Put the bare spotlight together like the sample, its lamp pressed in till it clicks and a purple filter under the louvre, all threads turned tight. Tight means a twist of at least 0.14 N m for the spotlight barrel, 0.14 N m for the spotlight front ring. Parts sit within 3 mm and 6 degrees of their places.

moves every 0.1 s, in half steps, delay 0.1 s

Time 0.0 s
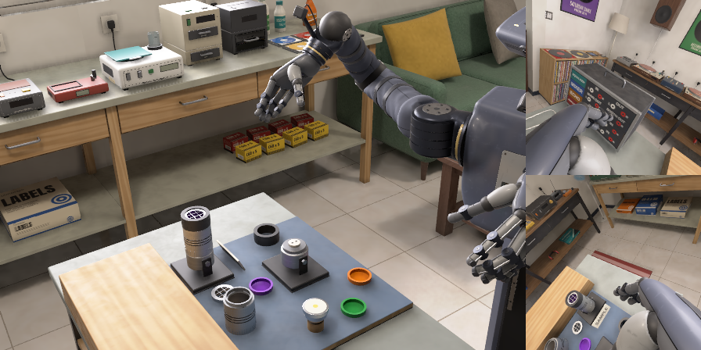C527 R505619555478559422423539551096t515488623i521606624m504606625r487607622l472604602e569631634 L567619422417556502504502600096t515512623i521394624m504394625r487393622l472396602e665630403

hold
B500500496
B500500485
B500500469
R501500504 B500500455
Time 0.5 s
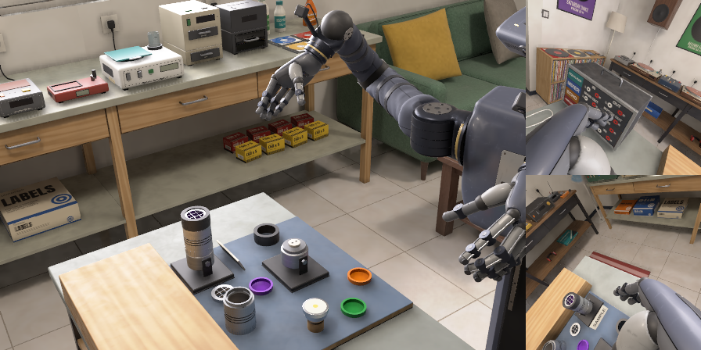C527 R506619559476559423425539554096t515488623i521606624m504606625r487607622l472604602e571631635 L564619424417556505507502600096t515512623i521394624m504394625r487393622l472396602e663630403

L496500505 B500500444
B500500436
R500500502 B500500431
B500500430
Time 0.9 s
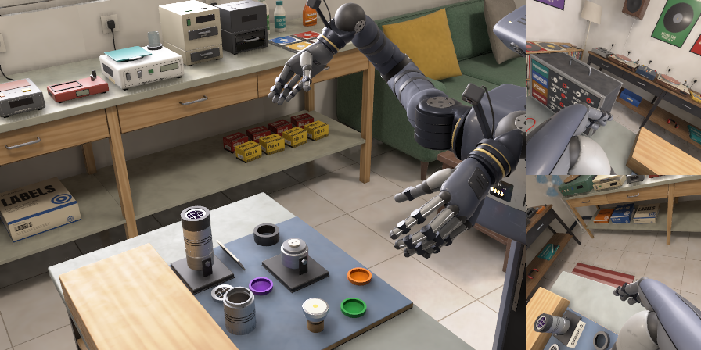C527 R514619588460559430437539568096t515488623i521606624m504606625r487607622l472604602e595631649 L543619444420556522528502596096t515512623i521394624m504394625r487393622l472396602e634630403

B500500432
B500500438
B500500446
B500500458
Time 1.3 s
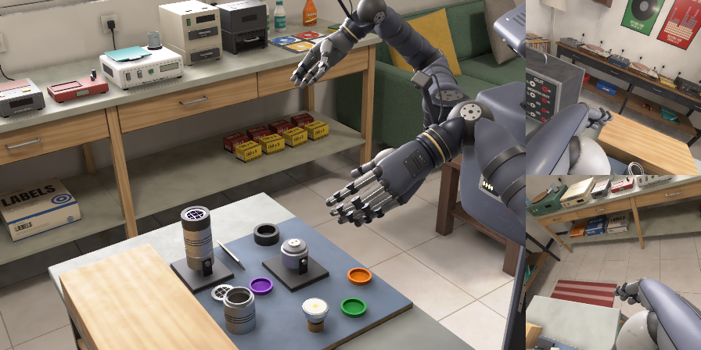C527 R526619611449559438450539578096t515488623i521606624m504606625r487607622l472604602e613631656 L529619464425556535544502590096t515512623i521394624m504394625r487393622l472396602e614630407

B500500471
R499498496 L501500496 B500500486
R499498494
R499500496 L501500496
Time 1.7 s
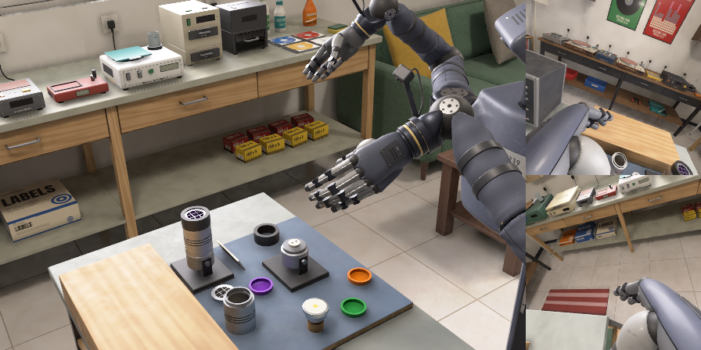C527 R532619619444559442456539581096t515488623i521606624m504606625r487607622l472604602e625631658 L524619472428556541551502586096t515512623i521394624m504394625r487393622l472396602e602630410

hold
hold
hold
hold
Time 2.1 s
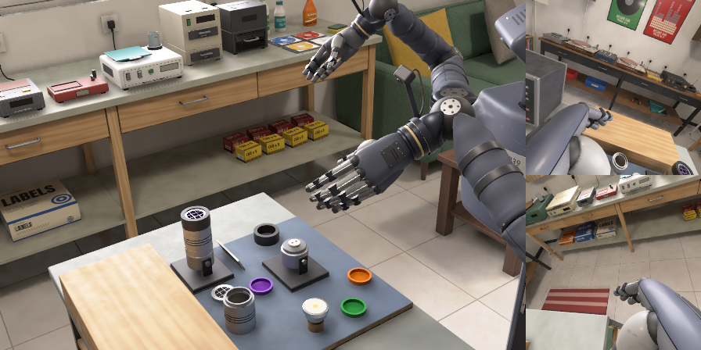C527 R532619619444559442456539581096t515488623i521606624m504606625r487607622l472604602e625631658 L524619472428556541551502586096t515512623i521394624m504394625r487393622l472396602e602630410

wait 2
R492496499500498502500
R473492498503496506500
R449488497506494509500
R426484492506490513500
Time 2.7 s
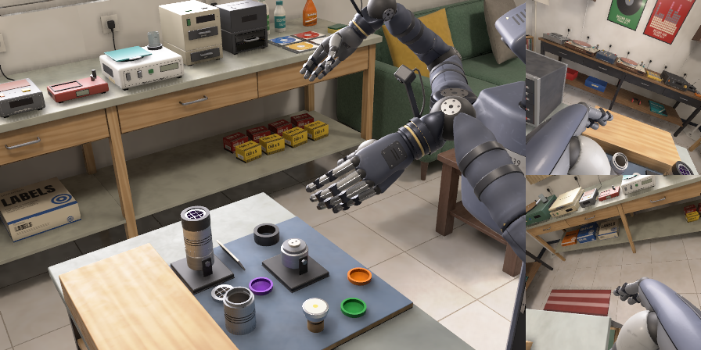C527 R528618618444558441453536581096t515488623i521606624m504606625r487607622l472604602e620630659 L524619472428556541550502586096t515512623i521394624m504394625r487393622l472396602e602630410

R405482490509488515500
R388486485511486518500
R372492475514484522500
R362504467516484522500
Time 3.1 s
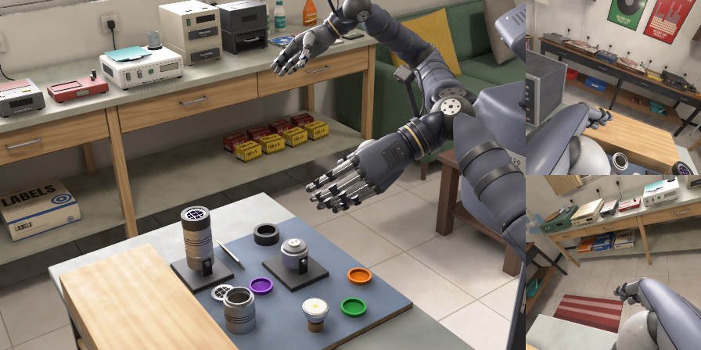C527 R505614615443556440441524577096t515488623i521606624m504606625r487607622l472604602e601628660 L524619472428556541550502586096t515512623i521394624m504394625r487393622l472396602e602630410

R357518460516484522500
R358536451516482522500
R365552444518482519500
R376566438519484519500
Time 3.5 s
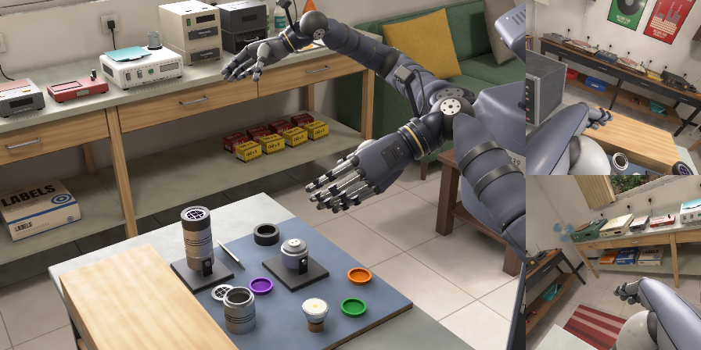C527 R478619607443555438430507571096t515488623i521606624m504606625r487607622l472604602e583630656 L524619472428556541550502586096t515512623i521394624m504394625r487393622l472396602e602630410

R389578434519484517500
R408582435516484513500
R427582439516486511500e440548459
R445574449514490510500
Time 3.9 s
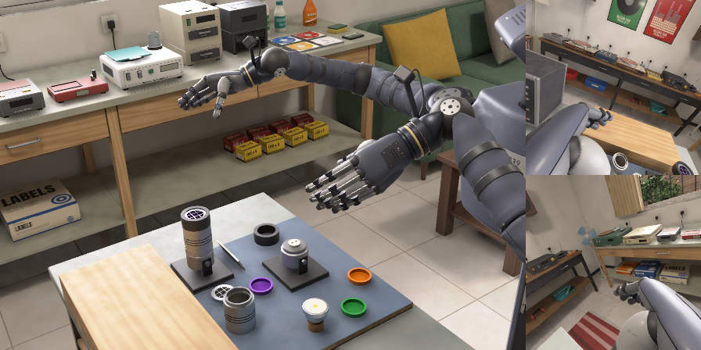C527 R451637591446558439420487559096t515488623i521606624m504606625r487607622l472604602e561641645 L524619472428556541550502586096t515512623i521394624m504394625r487393622l472396602e602630410

R462562458511492506500
R477542470507494505500
R489522484505496503500
R497506494
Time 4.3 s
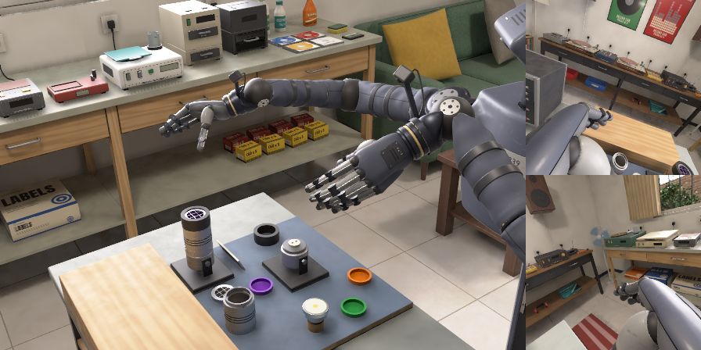C527 R444649583447560440417480553096t515488623i521606624m504606625r487607622l472604602e555647641 L524619472428556541550502586096t515512623i521394624m504394625r487393622l472396602e602630410

hold
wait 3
Ri501500500r500487501l500497502
Ri502500500m501500500r500460494l502476507
Ri502500500m502500500r502439468l506444494
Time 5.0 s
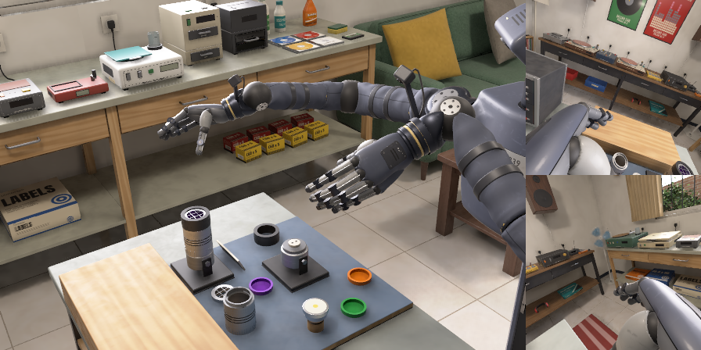C527 R443650582447560440417479552096t515488623i521606624m504606625r488604622l472604603e555647641 L524619472428556541550502586096t515512623i521394624m504394625r487393622l472396602e602630410

Rm502500500r503449451l507439465
Rr502476453l504462454
Rr501495474l501490464
Rl500501488
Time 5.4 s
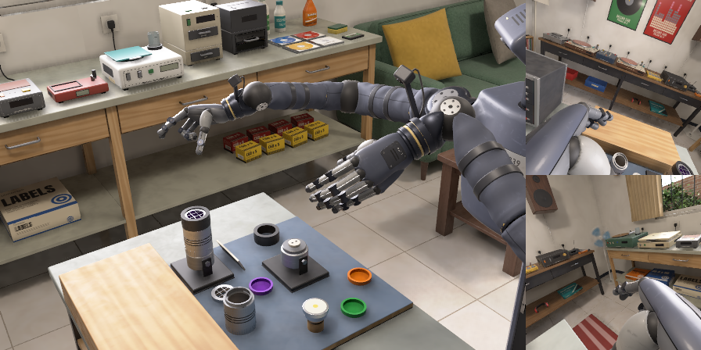C527 R443650583447560440417479552096t515488623i523606624m506606625r490540571l478537569e555647641 L524619472428556541550502586096t515512623i521394624m504394625r487393622l472396602e602630410

Rt500501501i501497501m500498500l501501495
R509496484502492498500t500510501i501487501m500490500r500500499 L505514507496502501500
R520490464505480495500t500512501i500485501m500488500 L513536516492506501500
R535490443511466492500t500510501m500488500 L520558525489508504500
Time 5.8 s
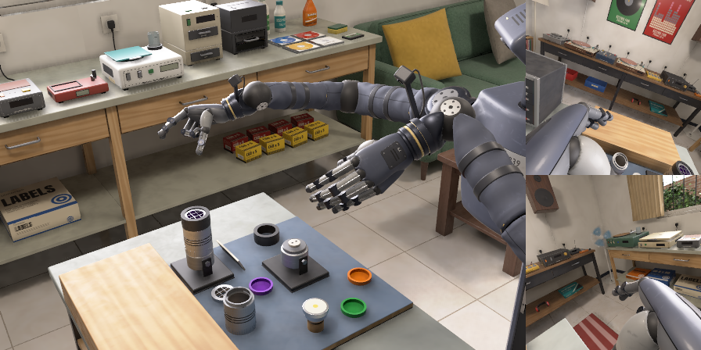C527 R445649580451561438415480548090t515494624i524597626m506600625r490540566l479539560e555646640 L525621473428557540552504586096t515512623i521394624m504394625r487393622l472396602e602632410

R546498423515458491500t500506500m500495500 L523576530487510504500
R548506415517454491500t500505500m500495500 L526582536485510505500e502534498
R550510412519452493500t500506500i500498500m500498500l500500499 L526582536485512507500e502532502
R550512412519452495500t500502500i500499500m500499500 L527582538485512507500e500542500
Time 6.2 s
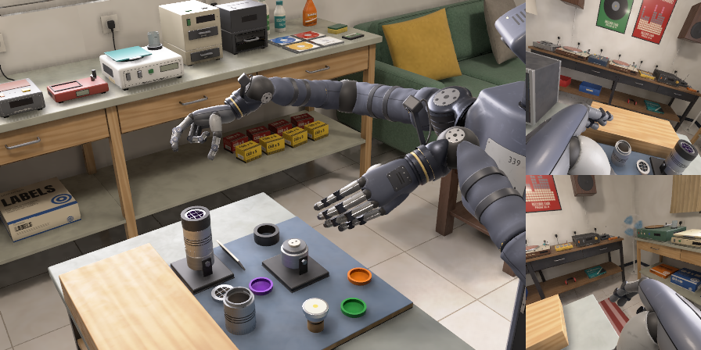C527 R456650563476571434403482516073t515503624i523590625m506591625r490540566l479539560e552646637 L530638480429559539557516580096t515512623i521394624m504394625r487393622l472396602e603640409

R550516410519452495500m500499500 L527584538485512507500e495546509
R550514410520452497500i500501500 L527582538485512509500e496546511
R552516412520452501500 L528584536485512509500e498544511
R552518412519452503500 L528584536487512508500e498546513
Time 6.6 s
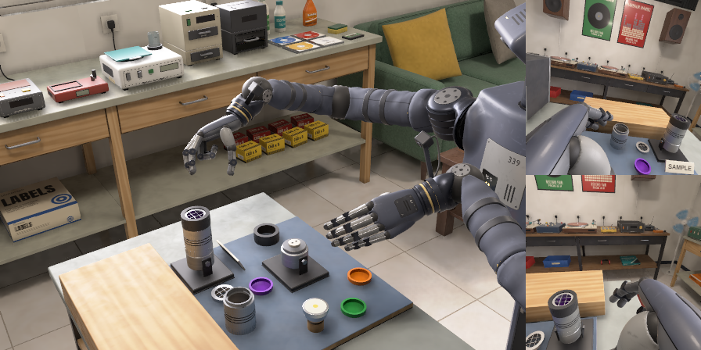C527 R468654544501581442404485477071t515504624i523589625m506590625r490540566l479539559e544648629 L536657489429559539563528572096t515512623i521394624m504394625r487393622l472396602e602650411

R550518410519452503500 L527582538488512510500e497552517
R550520410519452505500 L524572532490510510500e499548516
R552518410519454507500 L518556523491508508500e500536514
R554520412517454507500 L511532514
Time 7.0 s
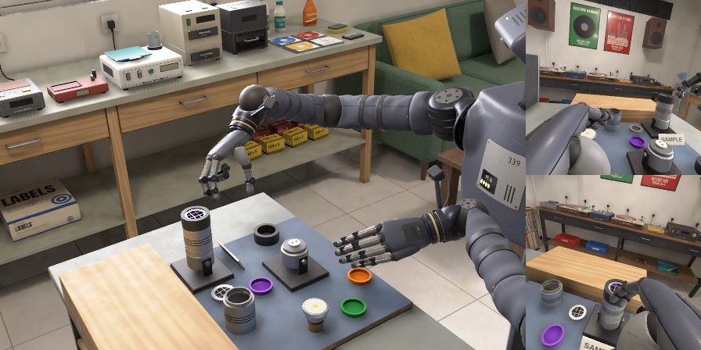C527 R480658524516589458420488442071t515504624i523590625m506590625r490540566l479539559e536650616 L542673496428557539566539564096t515512623i521394624m504394625r487393622l472396602e602660414

R556520411516452509500 L505512505
R554522410516454511500
R554524410515454514500
R556524411513454514500
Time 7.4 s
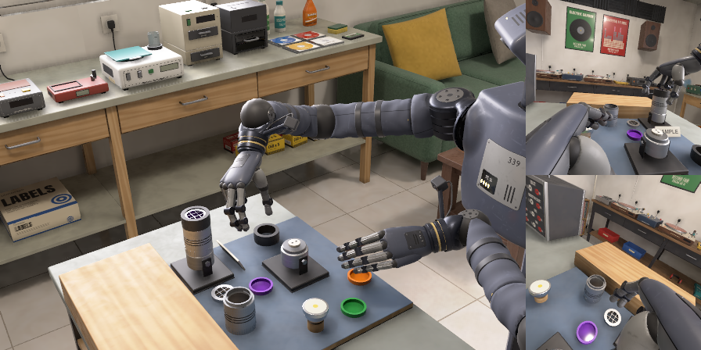C527 R493663505521595477446492416071t515504624i523590625m506590625r490540566l479539559e529651599 L543676498428557539566541563096t515512623i521394624m504394625r487393622l472396602e602661415

R556524411513454514500e483496422
R556526413511454516500e486494419
R556526413509452519500e492498420
R556528413507452519500
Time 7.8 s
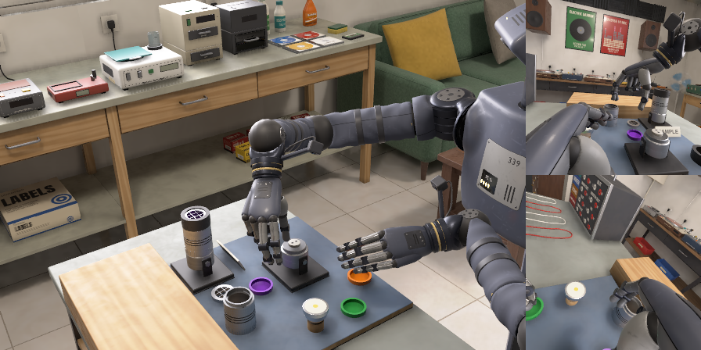C527 R505669486514599493481496402071t515504624i523590625m506590625r490540566l479539559e527650581 L543676497428557539566541563096t515512623i521394624m504394625r487393622l472396602e602661415

R555532416505454517500
R547534431503460516500
R534532450500470514500
R520522472499482508500
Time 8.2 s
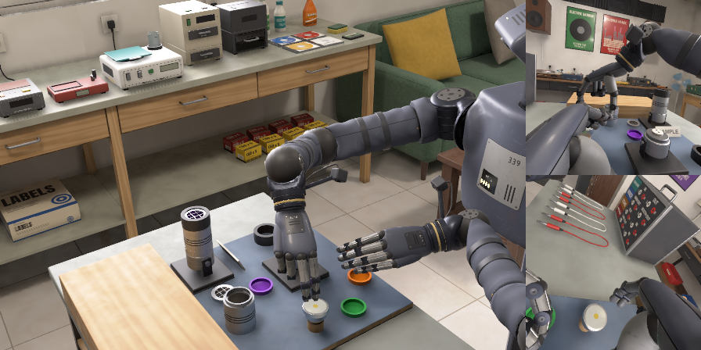C527 R516676470502600500515499401071t515504624i523590625m506590625r490540566l479539559e528652566 L543676497428557539566541563096t515512623i521394624m504394625r487393622l472396602e602661415

hold
hold
hold
hold
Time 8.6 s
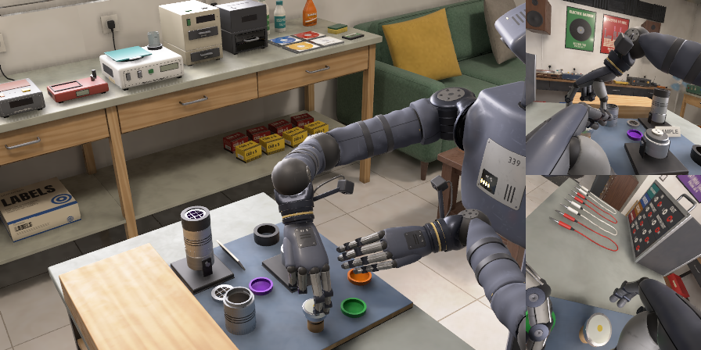C527 R517678468500600499520499402071t515504624i523590625m506590625r490540566l479539559e528653564 L543676497428557539566541563096t515512623i521394624m504394625r487393622l472396602e602661415

R502512500t500502500
R502524502t500507500i500497500m500497500r500501499
R500528502t500502500r500501500
R500526502500500502500t500507500i500496500m500496500
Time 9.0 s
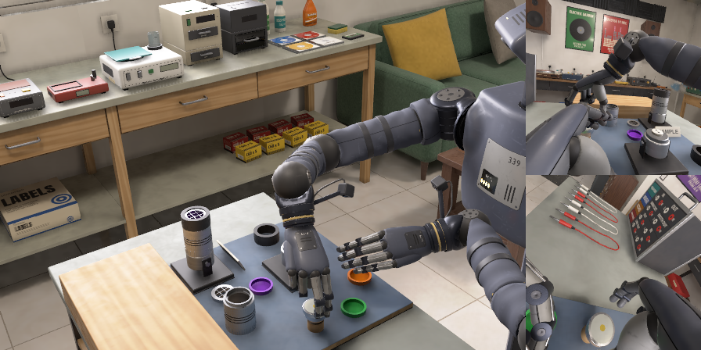C527 R518682468500600499520499402066t515508624i523588625m506588625r490540566l479539559e528655565 L543676497428557539566541563096t515512623i521394624m504394625r487393622l472396602e602661415

R500522502t500498500i500499500m500499500r500500501l500500501
R500516500
hold
hold
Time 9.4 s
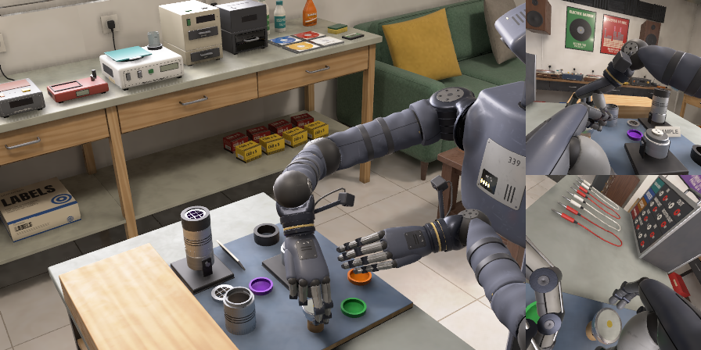C527 R518686468499600500520500402064t515507624i523586625m506586625r490540566l478539560e529657566 L543676497428557539566541563096t515512623i521394624m504394625r487393622l472396602e602661415

hold
R502502500502500500500t500509500i500492500m500492500
R502504502502498498500t500512500i500488500m500488500
Rt500512500i500488500m500488500
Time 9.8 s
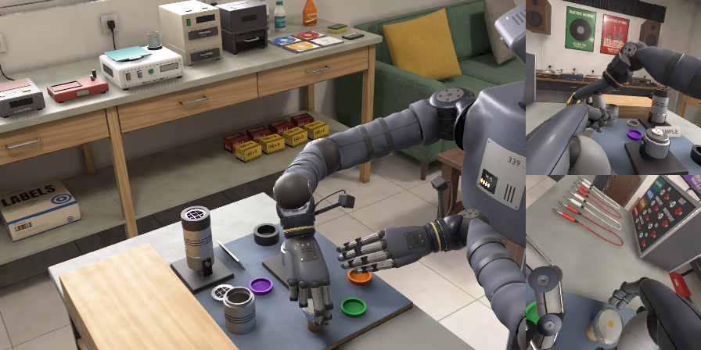C527 R518687468500600500520500402052t515513624i523580626m506580625r490540566l478539560e529657565 L543676497428557539566541563096t515512623i521394624m504394625r487393622l472396602e602661415

Rt500510500i500488500m500488500
Rt500499500i500499500m500499500
R500496500t500510498i500497499m500497498r500500498l501500498
R500478500t501521496i499493498m500493497r500500497l501500497
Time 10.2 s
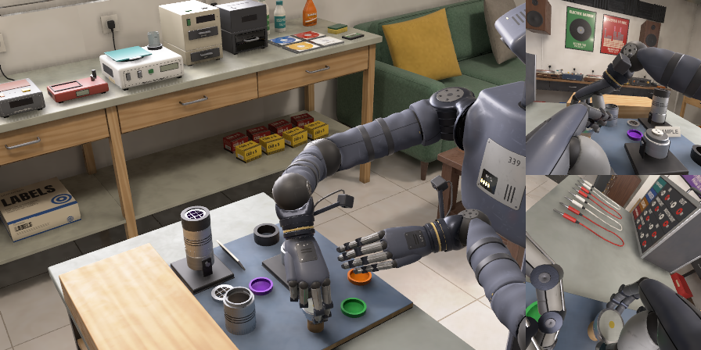C527 R518686468500600500521500402045t515515625i524575626m506575626r490540566l478539560e529657565 L543676497428557539566541563096t515512623i521394624m504394625r487393622l472396602e602661415

R499454504t502527494i499489497m500489496
R497438521t502524495i499488498r500500497l501500497e490464514
R493434542t502526494i498486497m500485496r500500497
R490442561l501501497
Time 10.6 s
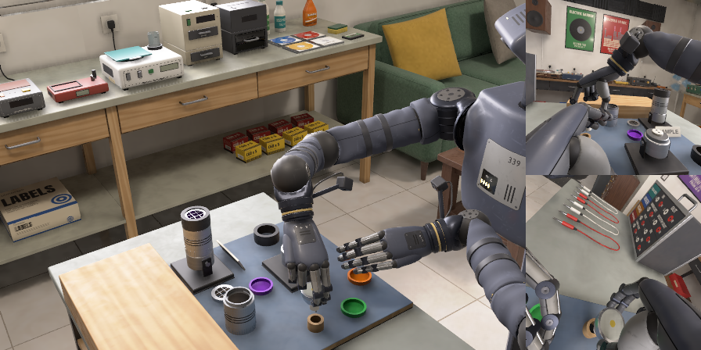C527 R517674473500600500520500402042t515518624i524575625m506575625r490540562l479539556e527651569 L543676497428557539566541563096t515512623i521394624m504394625r487393622l472396602e602661415

R488452573r500500497
R487460579
R488466581t503527493m500487496r500501497l500500498
R488470583
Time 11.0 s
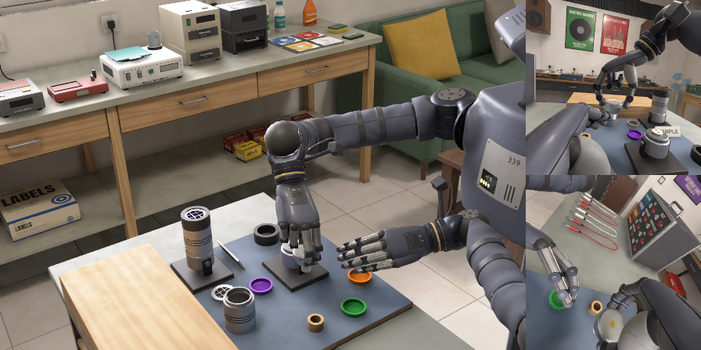C527 R514665490500600500520500402042t515517624i523574625m506575625r490540559l479540553e526648582 L543676497428557539566541563096t515512623i521394624m504394625r487393622l472396602e602661415

R486474586
R486480586r499501498l500501499
R488488581e513494567
R490500561
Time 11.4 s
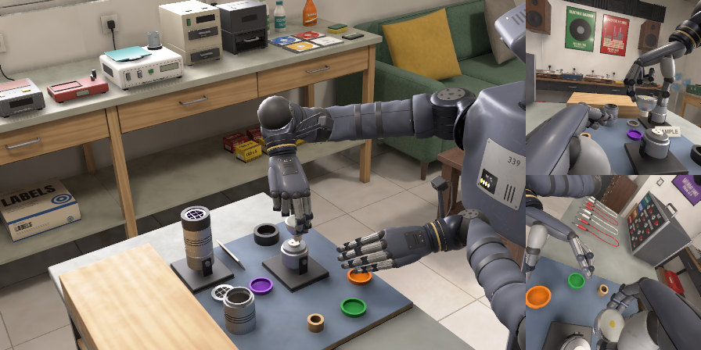C527 R511661509500600500520500402042t516518624i523574625m506575625r490542557l479541552e528647597 L543676497428557539566541563096t515512623i521394624m504394625r487393622l472396602e602661415

R494510536r500501499l500501499
R496510515
hold
hold
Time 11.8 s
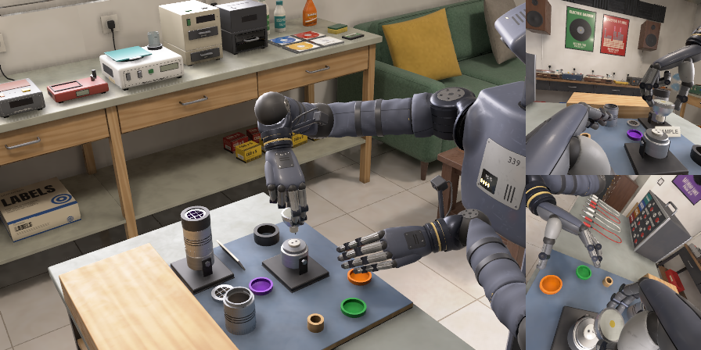C527 R510662514500600500520500402042t516518624i523574625m506575625r490542556l478542551e530648602 L543676497428557539566541563096t515512623i521394624m504394625r487393622l472396602e602661415

hold
R502500500500520500500
R502502498500542502500
R502502500500554502500
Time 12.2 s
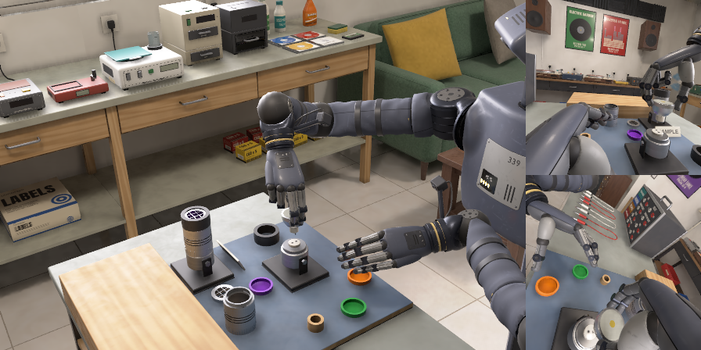C527 R510663513500600500505500400042t516518624i523574625m506575625r490542556l478542551e530648604 L543676497428557539566541563096t515512623i521394624m504394625r487393622l472396602e602661415

R500500500500558500500
R500502500498558500500
R502504498498558502500
R502502498500560502500
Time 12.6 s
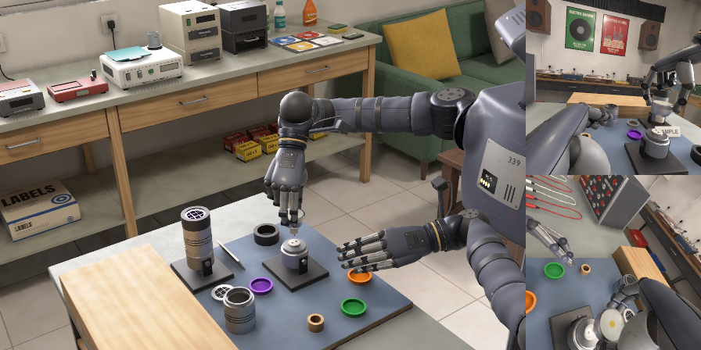C527 R510663513499600500461500408042t516518624i523574625m506575625r490542556l478542551e532647608 L543676497428557539566541563096t515512623i521394624m504394625r487393622l472396602e602661415

R500500500500560502500
R500502498500558502500
R502502498500558500500e490486475
R502502498500560500500
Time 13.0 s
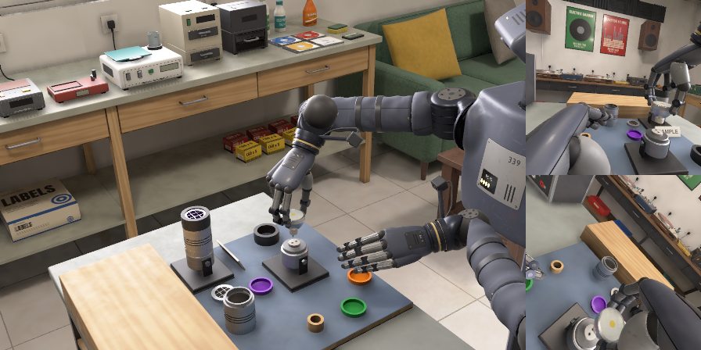C527 R510664513499600500425499434042t516518624i523574625m506575625r490542556l478542551e530645604 L543676497428557539566541563096t515512623i521394624m504394625r487393622l472396602e602661415

R500502500502560502500
R502502498502554502500
R500502498500546500500
R500504500500528500500
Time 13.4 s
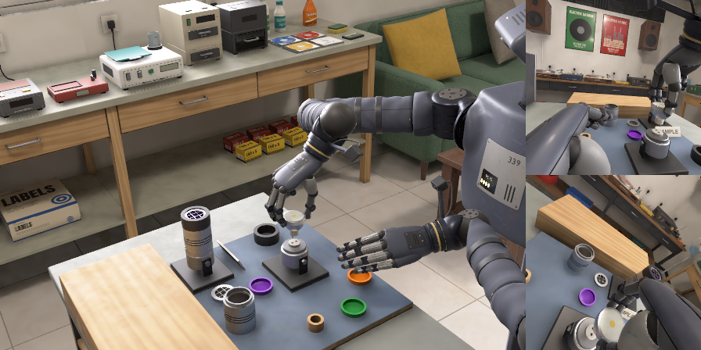C527 R510664513498600501406499467042t516518624i523574625m506575625r490542556l478542551e528643598 L543676497428557539566541563096t515512623i521394624m504394625r487393622l472396602e602661415

R500508500
hold
hold
hold
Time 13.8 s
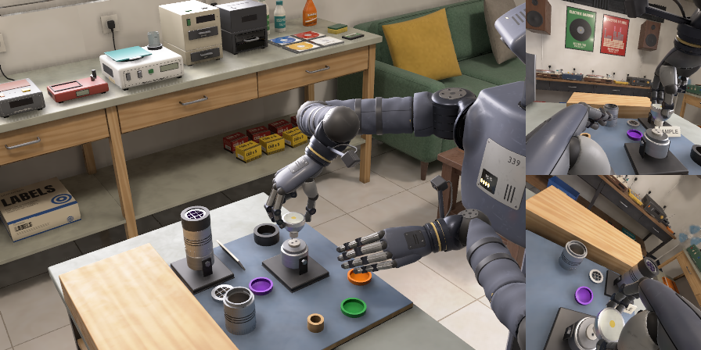C527 R510665513498600502403499474042t516518624i523574625m506575625r490542556l478542551e527643595 L543676498428557539566541563096t515512623i521394624m504394625r487393622l472396602e602661415

R502504500
R502508502500502500500
R500510502
R500508500
R500506500
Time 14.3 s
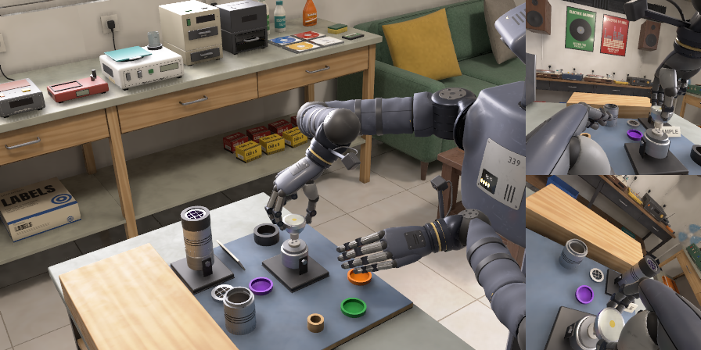C527 R510667513498600502403499475042t516518624i523574625m506575625r490542556l478542551e528644595 L543676497428557539566541563096t515512623i521394624m504394625r487393622l472396602e602661415

R500506500
R500506500
R500504500
R500504500
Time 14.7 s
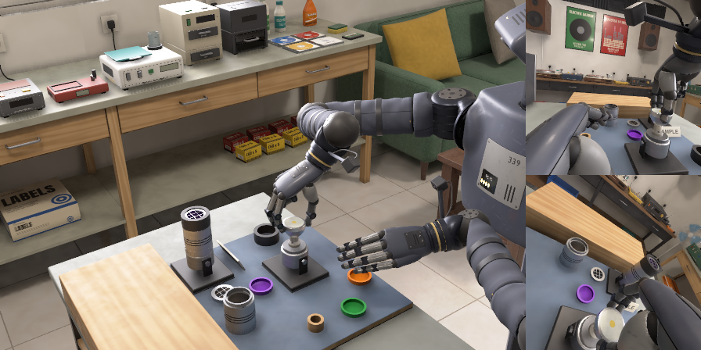C527 R510668513498600502403499475042t516518624i523574625m506575625r490542556l478542551e528645595 L543676497428557539566541563096t515512623i521394624m504394625r487393622l472396602e602661415

R500506500
R500506500
hold
hold
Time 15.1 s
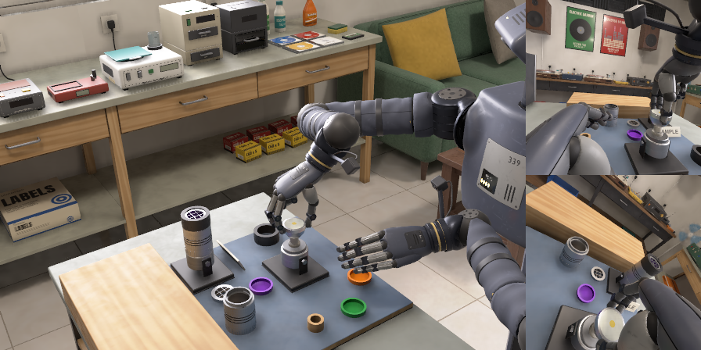C527 R510669513498600502403499475042t516518624i523574625m506575625r490542556l478542551e528645595 L543676497428557539566541563096t515512623i521394624m504394625r487393622l472396602e602661415

hold
R500502500t500513498i500493499m500493498
Rt500499500i500499500m500499500
Rt500499500i500502500m500502500
R500502500500500498500t500498500i499503500m500503500
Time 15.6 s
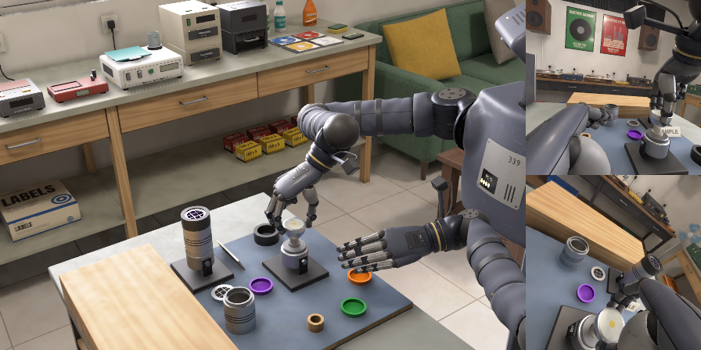C527 R510669513498600502403499475045t516515624i524575625m506575625r490542556l478542551e528646595 L543676497428557539566541563096t515512623i521394624m504394625r487393622l472396602e602661415

R500500500t500497500i500504500m500504500
R500492500497500496500t500494500i500506500m500506500r500499502l500499501
R500476502t499496500i500504500r500497503l501497503
R501466504t499498500i500503500m500503500r500499506l500498505e498478500
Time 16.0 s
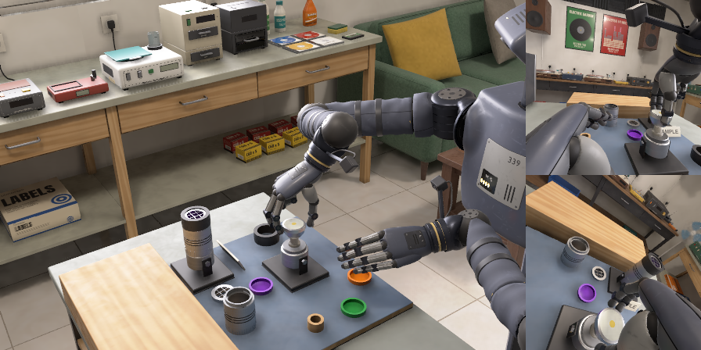C527 R510667513500600501403501475056t516511624i523581625m506582625r490541558l478540552e528645596 L543676497428557539566541563096t515512623i521394624m504394625r487393622l472396602e602661415

R502476502t499500500r500499504l500499503
R500490500t500501500r500500503l500500502
Rt500501500r500500502l500501503
Rr500500502
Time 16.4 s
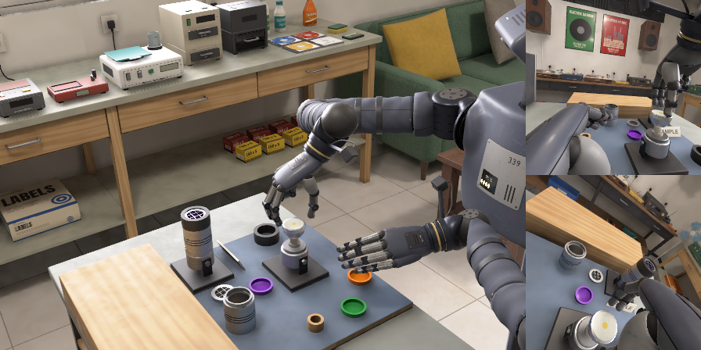C527 R510664513500600501403501475057t515511624i523582625m506582625r490540562l478539556e527643595 L543676497428557539566541563096t515512623i521394624m504394625r487393622l472396602e602661415

Rt500504500i500496500m500496500r500500504l501500504
R500502500t500512500i500488500m500488500r500500503l501499502
R500504500498502502500t500512500i500488500m500488500
R500504500t500511500i500488500m500488500
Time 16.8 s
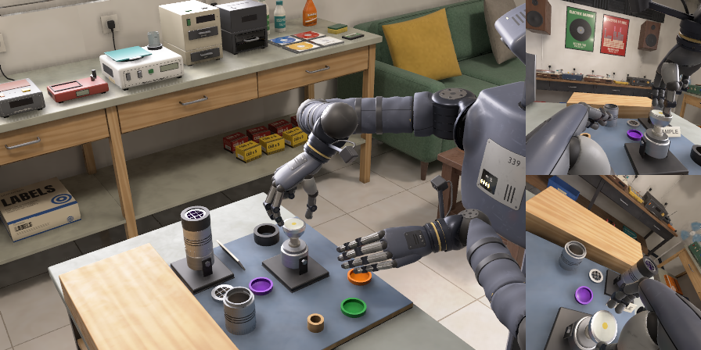C527 R510664513500600500403500476038t515520624i523572625m506573625r490540566l479539560e528643596 L543676497428557539566541563096t515512623i521394624m504394625r487393622l472396602e602661415

R500504500t500510500i500495500m500495500
Rt500503500i500495500m500495500
R500502500t500504500i500496500m500496500
R500504500t500502499i500498499m500498499
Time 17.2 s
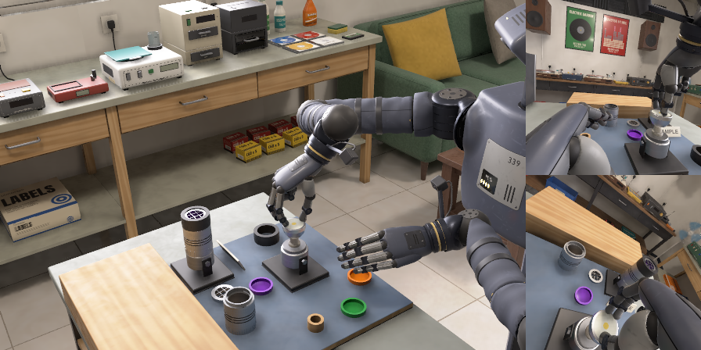C527 R510665513499600500403499476023t515527625i524565625m506565625r490540566l479539560e528643596 L543676497428557539566541563096t515512623i521394624m504394625r487393622l472396602e602661415

R500508500t501511497i500495499m500495498r500500498l500500498
R500510500t500503500i500499500m500498500r500500499l501500500
R500512500t500507498i500496499m500496499r500500498l500500499
R500516500t500507498i499496499m500496499r500500497l501500497
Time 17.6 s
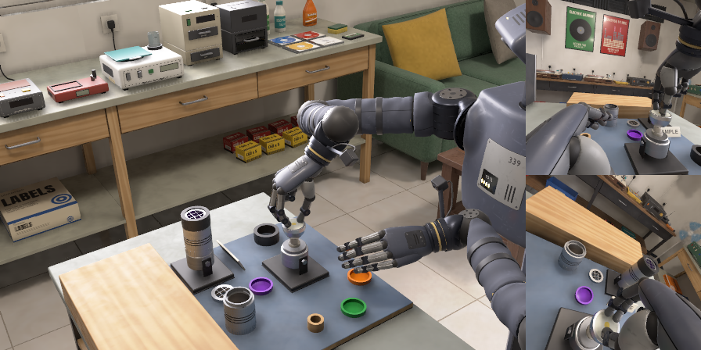C527 R510666513499600499403499476014t516533623i523562625m506562624r490540565l479539559e528644596 L543676498428557539566541563096t515512623i521394624m504394625r487393622l472396602e602661415

R498522500t500505498m500497499l501500497
R496524501t500502500i500499500m500499500r500500497
R498526502t500498501i500501501m500502501r500500497l500500498
Rt500496502i501503501m500503501
